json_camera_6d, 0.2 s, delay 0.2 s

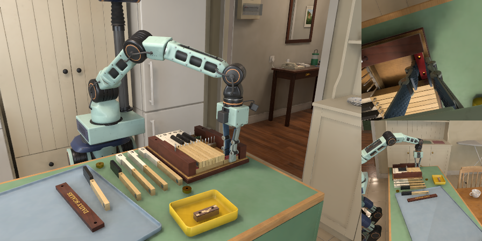R 171 119 970, 0 94 33, 54 27 -79, 17. Base. Camera 472, 0 -95 -32
{"arm": {"position": [0.171, 0.119, 0.970], "rotation": [0.838, -0.181, 0.514, 0.545, 0.275, -0.792], "gripper": 0.017}, "base": [0.000, 0.000, 0.000]}

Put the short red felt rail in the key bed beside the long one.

{"arm": {"position": [0.171, 0.119, 0.971], "rotation": [0.839, -0.181, 0.514, 0.545, 0.275, -0.792], "gripper": 0.029}, "base": [0.000, 0.000, 0.000]}
